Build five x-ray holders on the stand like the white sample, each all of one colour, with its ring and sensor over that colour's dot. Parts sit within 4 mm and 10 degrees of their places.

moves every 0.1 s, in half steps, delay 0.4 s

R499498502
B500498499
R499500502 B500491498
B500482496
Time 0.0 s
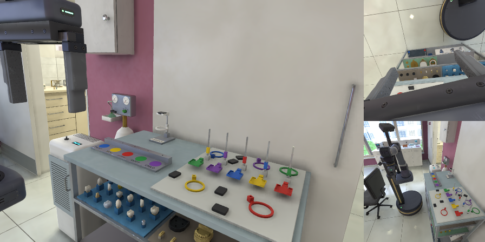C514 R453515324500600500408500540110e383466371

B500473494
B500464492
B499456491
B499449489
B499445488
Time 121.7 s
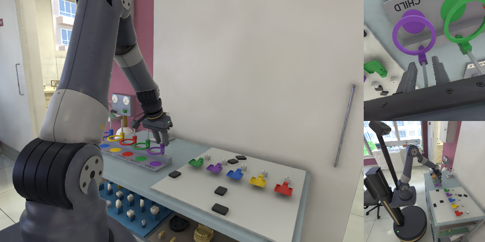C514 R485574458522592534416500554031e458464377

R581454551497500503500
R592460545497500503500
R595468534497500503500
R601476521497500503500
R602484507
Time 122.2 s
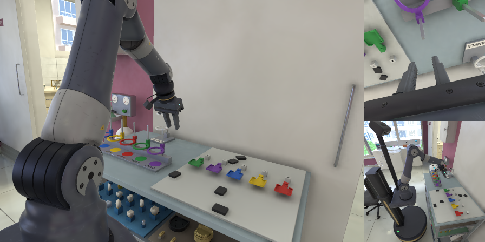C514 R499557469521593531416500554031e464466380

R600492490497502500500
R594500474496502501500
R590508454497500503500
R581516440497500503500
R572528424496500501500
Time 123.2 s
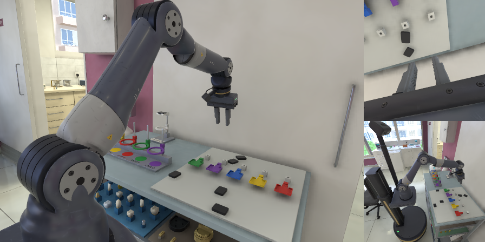C514 R547555463516596525416500555031e486476385

R513574433
R506578449498500501500
R502574469
R501566486
R499546496
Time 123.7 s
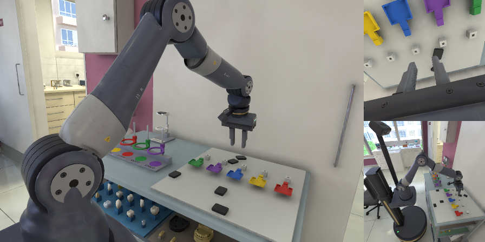C514 R557570440514597522416500554031e492475377

R497530497
R499514498
hold
hold
hold
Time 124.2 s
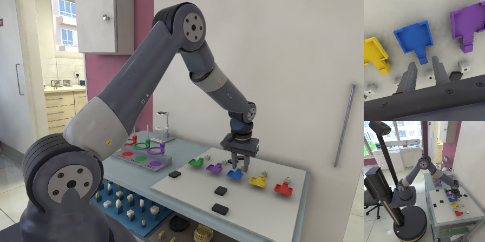C514 R558590432513597521416500554031e498480379

hold
hold
R499496498
hold
R497498500
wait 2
R500498497500500500469
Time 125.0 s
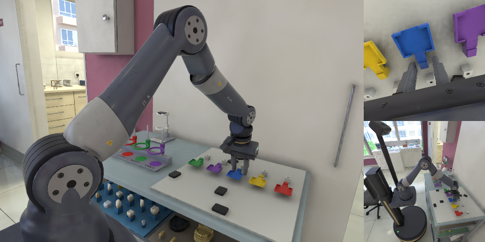C514 R558591432513597521416500554031e498481379

hold
hold
hold
hold
hold
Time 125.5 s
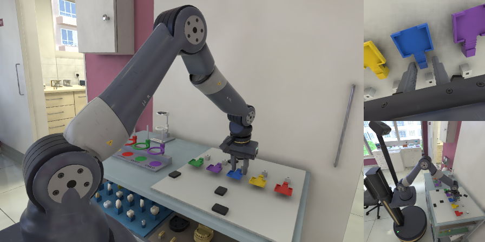C514 R558590432513597521416500554025e498481379

R499496498
R499486498
R499470498
R494452500
R486438502
R467432510
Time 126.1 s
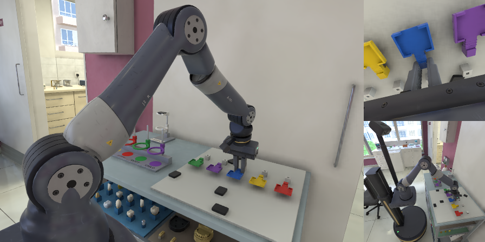C514 R558590432513597521416500554013e498480379

R446432520
R427438532498500501500
R415444537
R407452539
R405458540
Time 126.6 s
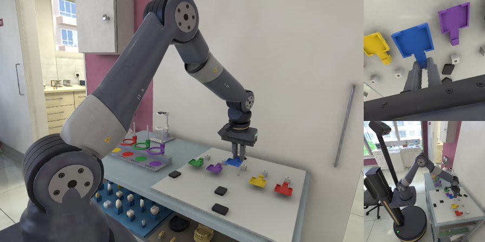C514 R553575434514597521416500554013e489472375

R406462542
R405462543
R401464541
R401466541
R404468541
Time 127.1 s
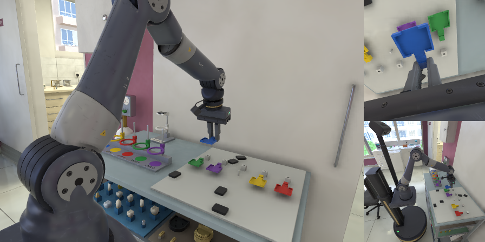C514 R529562445514597520416500555013e474466374

R403470544
R403472544
R400470544
R400472544
R402474543
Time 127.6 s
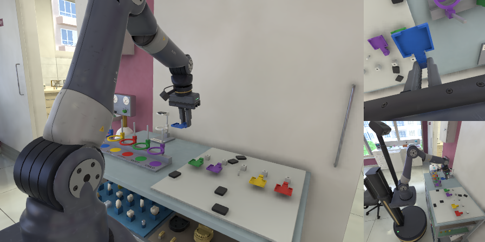C514 R505553456514597520416500555013e464463373

R404476541
R402476543
R400476544
R400478544
R402480543
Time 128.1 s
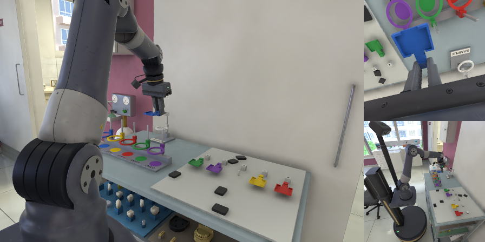C514 R475545470514597520416500555013e454464379

R400484544
R402488543
R400494544
R411504541
R423516533
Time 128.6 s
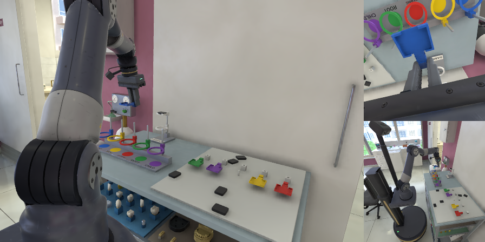C514 R448540483514597520416500555013e444470389

R447532522
R469544513
R485540505
R496530498
R500514497
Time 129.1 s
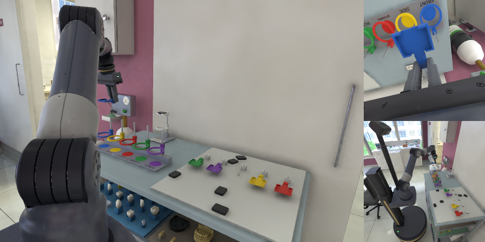C514 R423542494513597520416500555013e434480400

hold
hold
hold
hold
hold
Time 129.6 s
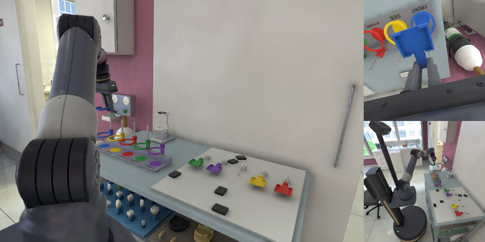C514 R420550495513597520416500554013e433482402

R503498497
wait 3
R501500507
R500506518
R500522524
R499532520
R499528511
R501520502
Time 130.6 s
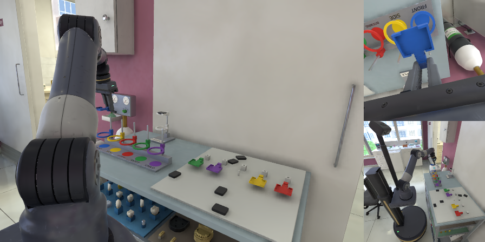C514 R420550497513597520416500554013e433484404

R502516499
R502518499
R502518499
R500516497
R500510497
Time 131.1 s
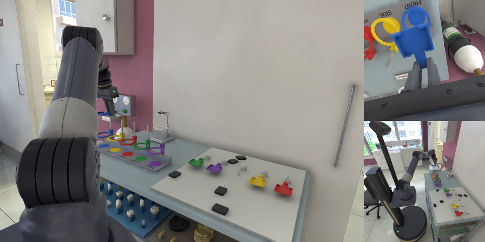C514 R420557501513597520416500554013e432488407

hold
hold
R500498497500500500518
hold
hold
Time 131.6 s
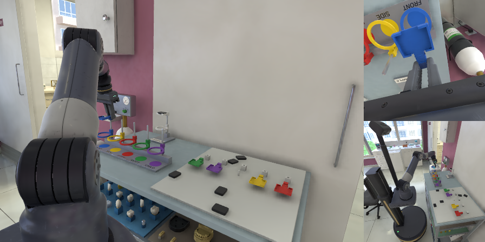C514 R420561501513597520416500554013e432489408

hold
hold
hold
R503484497
R503472497
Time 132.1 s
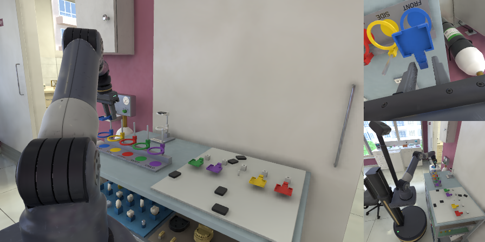C514 R420561501513597520416500554031e432489408

R512464492
R527466485
R554472471
R577482457498500501500
R590492451497500503500
R593500451496500501500
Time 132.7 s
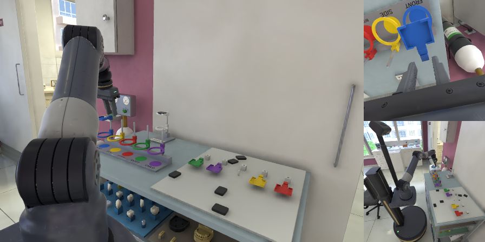C514 R422556500513597521416500554031e432487407

R596502449496500501500
R597504447
R594504450497502503500
R594506450
R597508450496500501500
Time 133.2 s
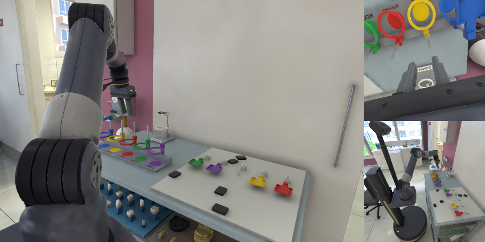C514 R447554487512598518416500554031e445474395

R596508449496500501500
R594508450496500501500
R597510447496500501500
R596510449497500503500
R596510449497500503500
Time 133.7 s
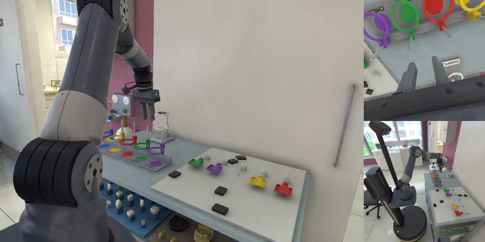C514 R470556475510598515416500555031e454469388

R594512450496500501500
R593512451496500501500
R594512450496500501500
R594514450496500501500
R594514450496502501500
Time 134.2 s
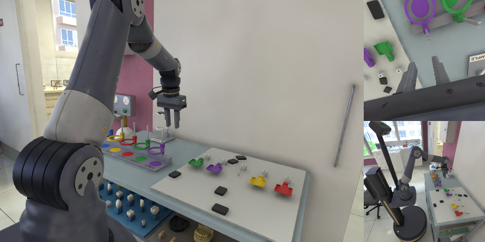C514 R496559461507599512416500554031e464467382

R594516450
R593516451497500503500
R593516451
R594518450496500501500
R594522450
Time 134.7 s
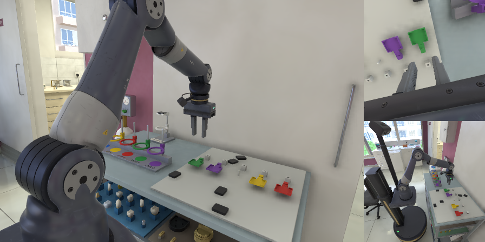C514 R525563446506599508416500555031e477469379

R593524451497500500500
R593526451496500501500
R591532453
R584538456497500500500
R571544462
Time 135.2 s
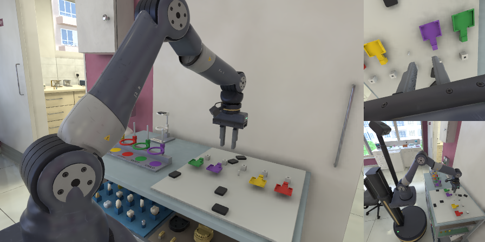C514 R550569433503600505416500555031e491476378

R556550470
R535556480
R515556490
R502540496
R497526497
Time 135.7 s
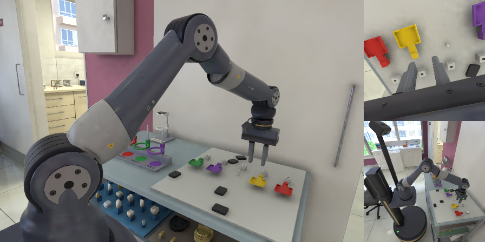C514 R572581422502600503416500555031e506487378

R499512498
hold
R499498498
hold
hold
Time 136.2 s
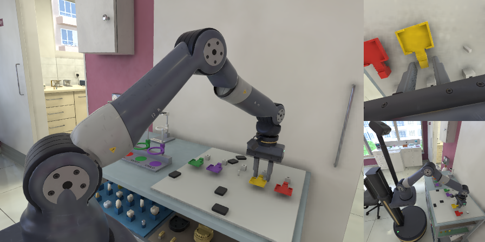C514 R574591421503600503416500555031e510491379

hold
R497498500
hold
hold
hold
R499498498500500500469
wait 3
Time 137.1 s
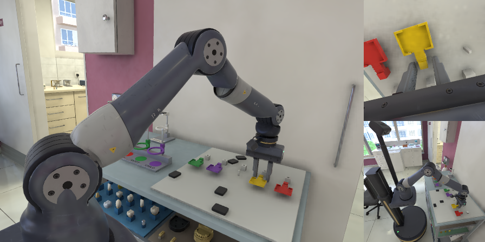C514 R573591421503600503416501555031e510491379

hold
hold
R499492498
R499478498
R496460498
R493446501
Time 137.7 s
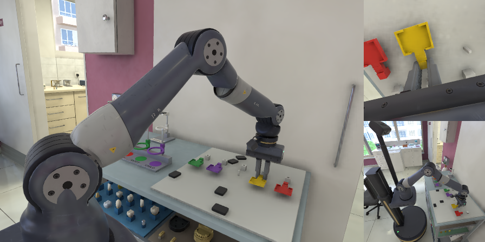C514 R573591421503600503416501555013e510491379

R481438509
R462436523
R441440536498500501500
R427448545
R416454549
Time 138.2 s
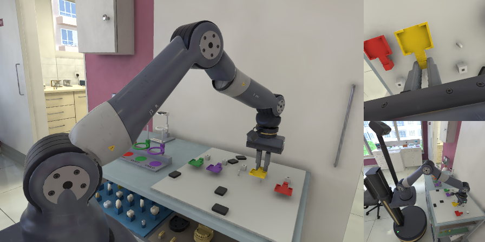C514 R572580422503600503416501555013e506486378

R410464549
R407468549
R407470549
R409472547
R407476546
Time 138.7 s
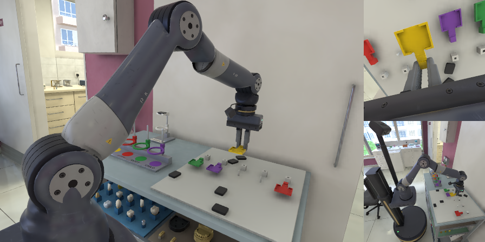C514 R552567434503600502416501555013e492477380

R406476544
R403476544
R402478546
R403480544
R403480544
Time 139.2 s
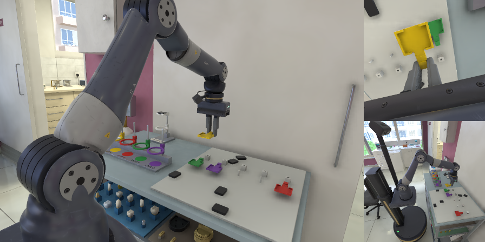C514 R529560447503600502416501555013e481472382

R405480543
R404480541
R405482540
R404482541
R404484541
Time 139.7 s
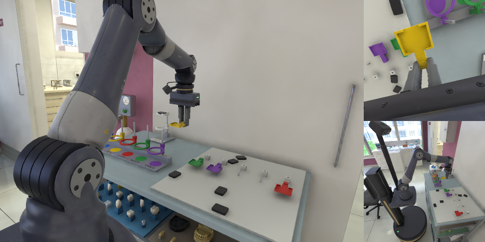C514 R500554461503600502416501555013e467470385

R401484541
R401486541
R401488541
R405490540500500503500
R407492539
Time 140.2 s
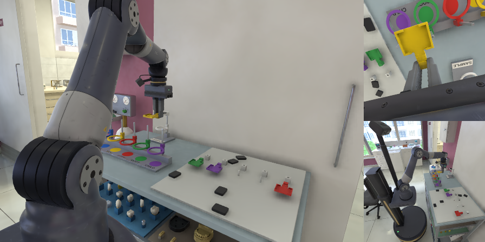C514 R473550473503600502416501555013e457471390

R409498539
R423508533
R447520522
R471526512
R490524504
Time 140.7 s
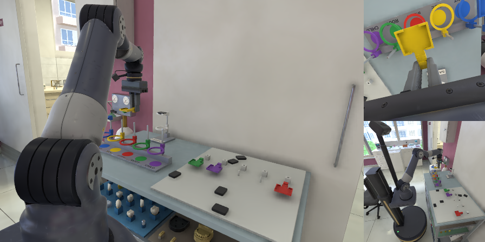C514 R449548484502600502416500555013e449476398

R499518498
hold
hold
hold
hold
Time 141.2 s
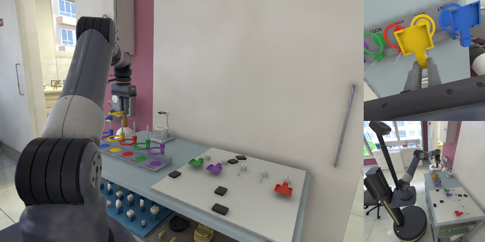C514 R438554489502600502416500555013e444482404

hold
R502498496
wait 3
R499500498
R494500500
R490502501
R490502501
R493504501
R494508500
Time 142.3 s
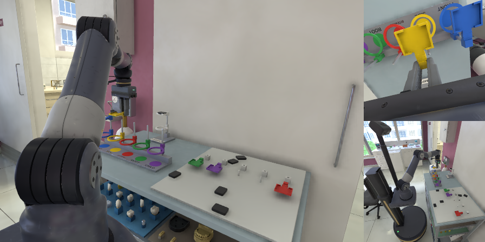C514 R438554489501600502416500555013e443482404

R496510498
R499510498
R500514497
R502518499
R502518499
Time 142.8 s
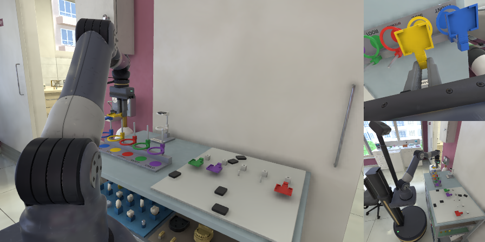C514 R436556490502600502416500555013e443483405

R502516499
R500510497
hold
hold
R500500497500500500518
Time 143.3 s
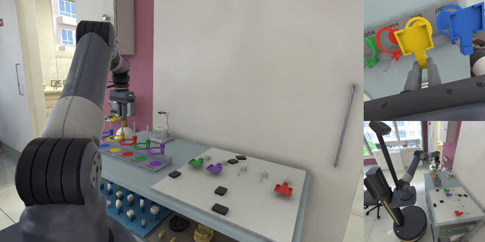C514 R436561490502600502416500555013e442485406

hold
hold
hold
hold
hold
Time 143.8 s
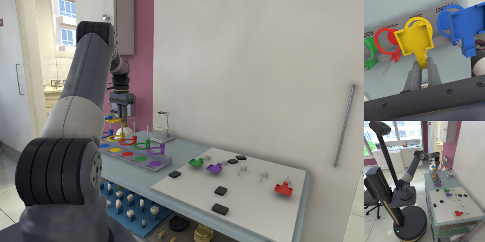C514 R436562490501600502416500555022e442485406

R503484497
R503468497
R509456495
R519450489
R541456477
R562468465
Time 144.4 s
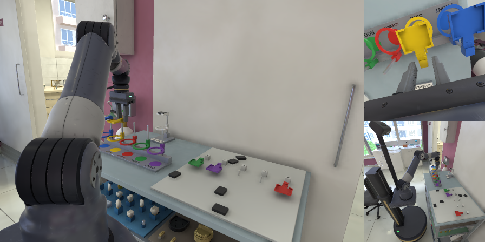C514 R436560490502600502416500555031e442485406

R583482455
R593492451
R597500450
R597506447
R596510449
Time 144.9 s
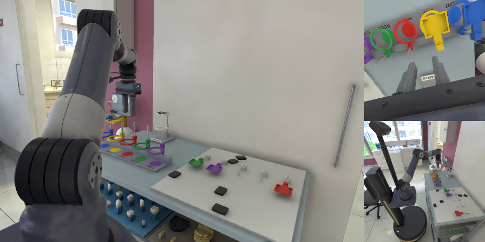C514 R449550483501600503416500555031e448477398

R594512450
R599514449
R594514450502500499500
R596516449
R596516449
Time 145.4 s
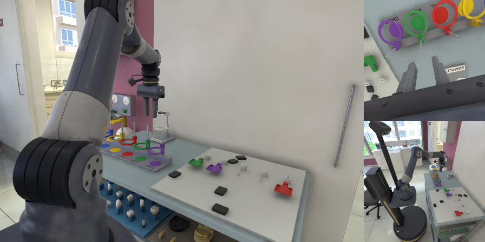C514 R476552469501600502416500555031e459470388

R596516451
R594518450
R596520449
R594520450
R593520451
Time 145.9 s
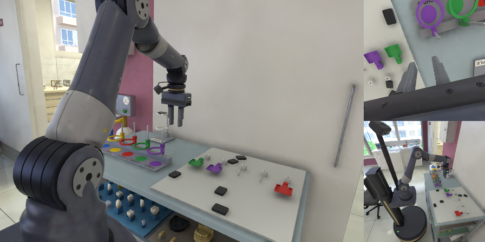C514 R502557456501600503416499555031e468468382

R596522451
R593522451
R596522449
R593522451
R594524450
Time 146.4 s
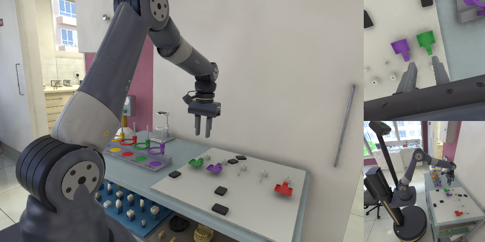C514 R525562444501600503416499555031e477469380

R594524450
R594526450
R591526453
R593528451
R591530453
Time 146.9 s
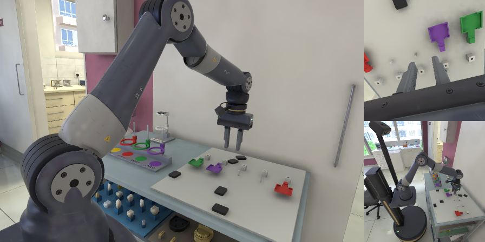C514 R554569429501600503416499555031e494477377

R590532454500500497500
R581534456
R568538462
R544544475
R522544489
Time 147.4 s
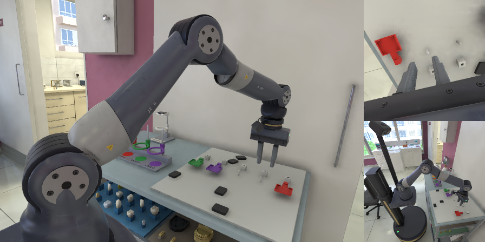C514 R579578416502600503416500555031e510488375

R506536498
R500526497
R499512498
hold
hold
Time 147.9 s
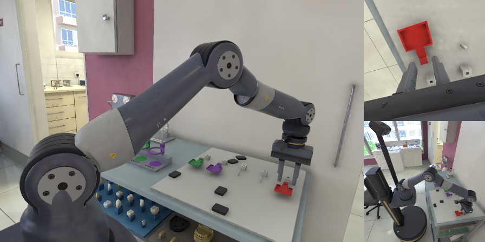C514 R590589410502600503416500555031e519499374

hold
hold
hold
R496498498
R494498500
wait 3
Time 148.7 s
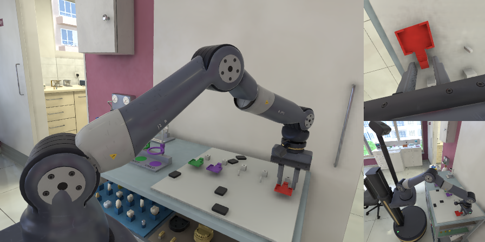C514 R590591410502600503416500555031e519499374

R499498498500500500469
hold
hold
hold
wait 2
R499492498
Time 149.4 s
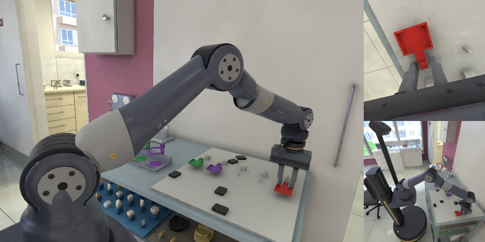C514 R590591410502600503416500555022e519499374

R499480498
R494464500
R490452501
R472448511
R449450523
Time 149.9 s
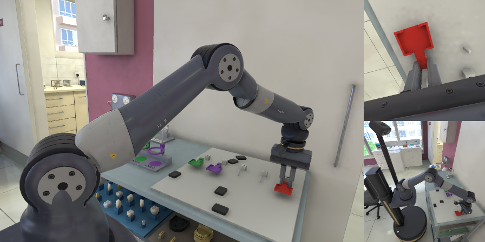C514 R590590410502600503416500555013e518499374

R427456535
R414460538
R409466542
R408468543
R405468546
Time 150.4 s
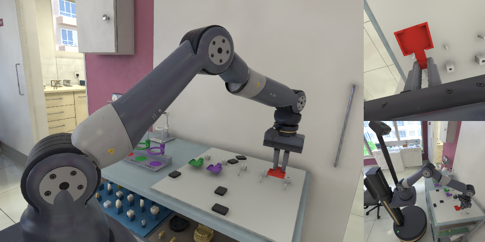C514 R582578414503600503416501555013e512491374

R406470544
R408474543500500503500
R406472544
R406472544
R408474543
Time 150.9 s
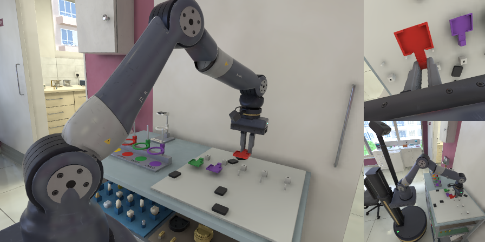C514 R557569427503600503416501555013e496477376

R408476543
R408476543
R406476544
R406476544
R407476546
